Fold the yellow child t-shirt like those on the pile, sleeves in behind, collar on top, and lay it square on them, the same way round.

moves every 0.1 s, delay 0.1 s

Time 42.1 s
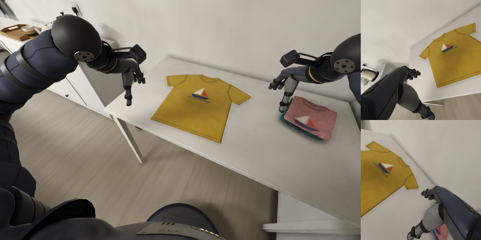C551 R580582341500600500517500599096t515488623i521606624m504606625r487607622l472604602e625573266 L459577344500600500483500401096t515512623i521394624m504394625r488393622l472396602e382561303 E510551

hold
E490499
E464497
E433495
E408494
E402493
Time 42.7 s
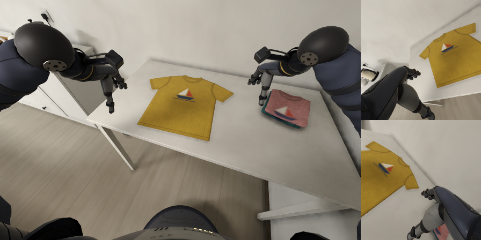C551 R560582354500600500499500600096t515488623i521606624m504606625r487607622l472604602e617573288 L440577335500600500501500400096t515512623i521394624m504394625r488393622l472396602e371561281 E500550

E418494
E449496
hold
hold
hold
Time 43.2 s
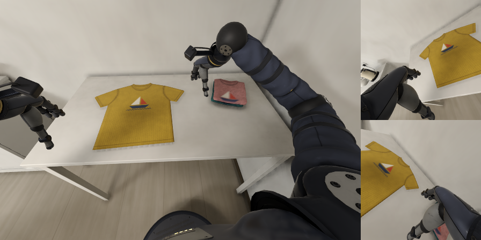C549 R515582368500600500466500594096t515488623i521606624m504606625r487607622l472604602e591574325 L409578310500600500534500406096t515512623i521394624m504394625r488393622l472396602e362561236 E480549

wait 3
E503501
E521503
E548507
E570510
E573511
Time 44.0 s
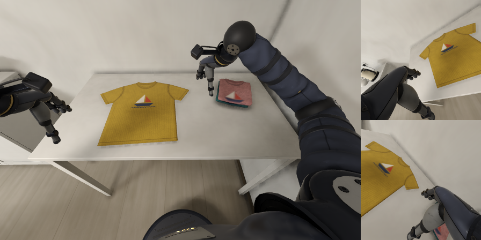C550 R526582366500600500473500596096t515488623i521606624m504606625r487607622l472604602e598573317 L415578316500600500527500404096t515512623i521394624m504394625r488393622l472396602e363561246 E484549

E554508
hold
hold
hold
hold
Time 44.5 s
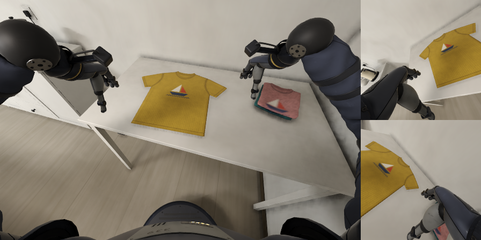C552 R560582354500600500499500600096t515488623i521606624m504606625r487607622l472604602e617573288 L440577336500600500501500400096t515512623i521394624m504394625r488393622l472396602e371561282 E500552

hold
hold
R492503498500501500500t500502501i500498501m500498500r500498500l500498501 L501505505500501500500t500498501i500502501m500502500r500503500l500502501
R485507496500502500500t500510501i500490501m500489500r500489500l500492504 L502510510500502500500t500490501i500510501m500511500r500511500l500508504
R480511495500503500500t500511501i500489501m500488500r500488500l500492504 L503513513500503500500t500489501i500511501m500512500r500512500l500508504
R478512495500503500500t500513500i500488500m500488500r500489500 L503514514500503500500t500487500i500512500m500512500r500512500
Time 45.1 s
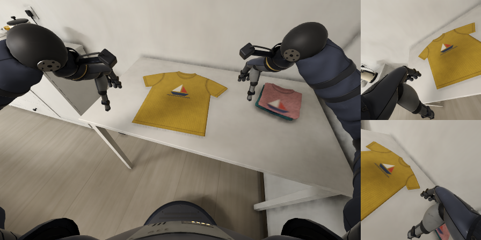C552 R556584353500600500502500600089t515495624i521598626m504599625r487599622l472599605e616574289 L441580339500600500498500400088t515505624i521402626m504401625r488401622l472401605e372562283 E500552

R476513494500503500500t500512500i500489500m500488500r500488500l501494503 L504516514500503500500t500488500i500511500m500512500r500512500l501506503
R476514493500504500500t500512500i500489500m500488500r500488500l501487503 L504518515500503500500t500488500i500511500m500512500r500512500l501513503
R475515494500504500500t500512500i500489500m500488500r500488500l500489502 L504519516501504500500t500488500i500511500m500512500r500512500l500511502
R474517494500504500500t500505500i500496500m500495500r500495500 L504519516501504500500t500495500i500504500m500505500r500505500l500507501
R475518494500504500500t500503500i500495500m500495500r500495500l500496500 L504520515500504500500t500497500i500505500m500505500r500504500l500504500
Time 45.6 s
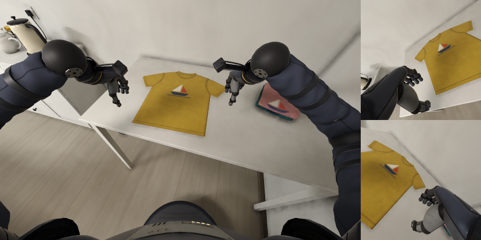C552 R543591350500600500509500600052t515514624i521580626m504580625r488580622l473584609e608578295 L443590347500600500491500400051t515486624i521420626m504420625r488420622l473416609e374566284 E500552

R477518494500504500500t500503500l500496500e486503510 L504521514500505500500t500497500l500504500
R478519494500504500500t500509499i500494499m500497499e490499509 L503522514501505499500t500491499i500506499m500503499
R480519495500505500500t500502500i500499500m500499500l500498500e488503509 L503523513501504499500t500498500i500501500m500501500
R482521495500505500500 L503523511500504500500
R484521496500504500500 L502522510500505500500
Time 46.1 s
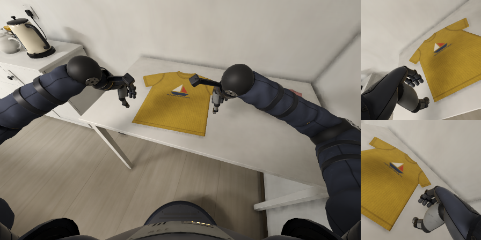C552 R531602347500600500518500598042t515519624i521576625m504577625r488577622l472579609e600581301 L445602355500600500483500401042t515481624i521424625m504424625r488422622l473420609e376572286 E500552

R488521497500503500500 L502522509500504500500
R490520497500503500500 L502521507501502500500
R491520498 L502521506501501500500
R492520498 L501521505
R493520498 L501520505
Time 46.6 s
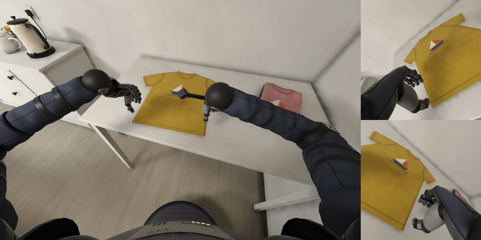C552 R524614345500600500523500597044t515517624i521577626m504577625r488577622l472579609e594588302 L446614359500600500478500403044t515483624i521423626m504424625r488422622l473420609e377577286 E500552

R494519498 L501518504e502504500
R496517499 L501517503
R497516499 L500515502
R498514499 L500513501
R499512500 L500511501
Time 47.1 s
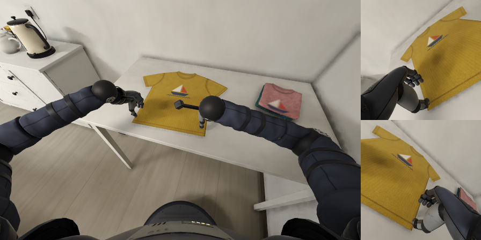C552 R521624344500600500522500597044t515517624i521577626m504577625r488577622l472579609e592593300 L446624361500600500478500403044t515483624i521423626m504424625r488422622l473420609e378580286 E500552

R500507500 L501507501
hold
hold
hold
R500501500 L500501499
R499503500 L500503499
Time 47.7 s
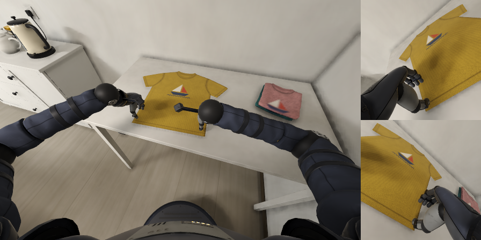C552 R521626344500600500522500597044t515517624i521577626m504577625r488577622l472579609e593594299 L446626362500600500478500403044t515483624i521423626m504424625r488422622l473420609e379582285 E500552

R498504500 L501504499
R498505500500500501500 L501505500
R499505500 L501506500
R500505500 L501506500
R500506500e501499500 L500505500
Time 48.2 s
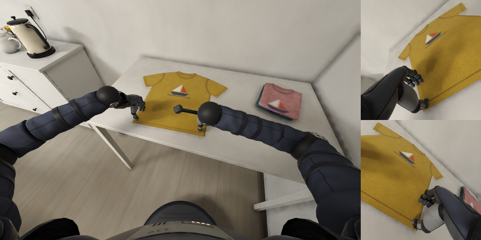C552 R521629344499600500522500597044t515517624i521577626m504577625r488577622l472579609e592596299 L447629361500600500478500403044t515483624i521423626m504424625r488422622l473420609e379583285 E500552

R500506500 L500505500
R500505500 L500505500
R500505500 L500505499
R500505500 L500505499
R500504500 L500504500
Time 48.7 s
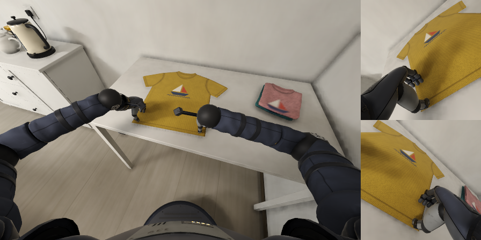C552 R521632345499600500522500597044t515517624i521577626m504577625r488577622l472579609e593596298 L447632361500600500478500403044t515483624i521423626m504424625r488422622l473420609e379584285 E500552

R500503500 L500504500
R500503500 L500503500
R500504499 L500503500
R500503499 L500503500
R500503500 L500503500
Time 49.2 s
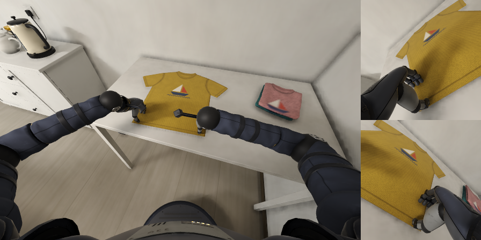C552 R520634344499600500522500597044t515517624i521577626m504577625r488577622l472579609e593597297 L447634361500600500478500403044t515483624i521423626m504424625r488422622l473420609e380585284 E500552

R500503500 L500503500
R500500500 L500500500
Lm500499500
Rt500499500
hold
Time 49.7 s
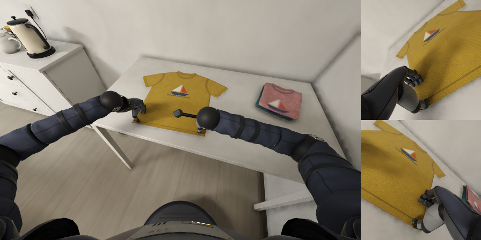C552 R520634345499600500522500597044t515517624i521577626m504576625r488577622l472579609e593597297 L447634361500600500478500403044t515483624i521423626m504423625r488422622l473420609e380585285 E500552

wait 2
Lt499501500
R500501500m500501500 L500501500
R500502500 L500502500
R500503500i500500499 L500503500
hold
R500503500 L500503500
R500504500 Li500500499
hold
L500504500
Ri500500501
hold
Lt500500501i501499501
Lm499500501
Lt500501500
hold
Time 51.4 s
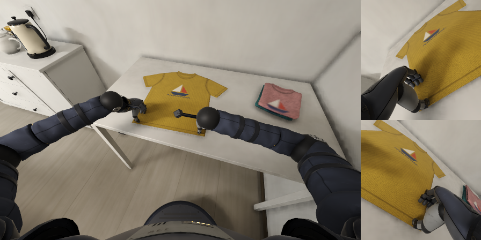C552 R520634345499600501522500597045t515517624i521577625m504577625r488577622l472579609e592597298 L447634362500600500478500403044t515483625i522423625m504424626r488422622l473420609e380585285 E500552

Rt500502500i500496500m500497500r500496500l500497500 Lt501496500i500503500m500504500r500503500l500503500
Rt500504500i500495500m500495500r500495500l500495500 Li499505500m500506500r500505500l500504500
Ri500494500r500495500l500495500 Lt500495500i499505500r500505500l500505500
Rt500504500i500494500m500495500r500495500l500495500 L500503500t500494500i500505500m500506500r500505500l500505500
Rt500504500i500494500m500495500r500495500l500495500 Li500505500m501506500r500505500l500505500
Rt500504500i500494500r500495500l500495500 Lt500494500i500505500m501506500r500505500l500505500
